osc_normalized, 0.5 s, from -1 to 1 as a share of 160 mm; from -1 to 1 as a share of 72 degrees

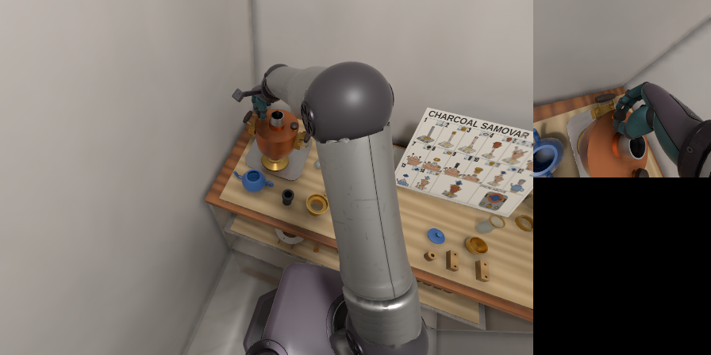R 570 409 257, -1 0 -100, 77 64 -1, 19, tips 15 30 124, 23 64 125, 6 64 125, -10 40 62, -21 39 57. Base. Camera 7 178 858, 48 18 -86, 35 -94 0

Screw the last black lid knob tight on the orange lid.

[0.001, -0.002, 0.003, -0.002, -0.009, -0.629, 0.91, 0.000, 0.000, 0.000, 0.003, -0.010, -0.002, 0.000, 0.000, 0.000, 0.001, 0.005, -0.024, -0.004, 0.001, -0.014, 0.000, 0.000, 0.000]
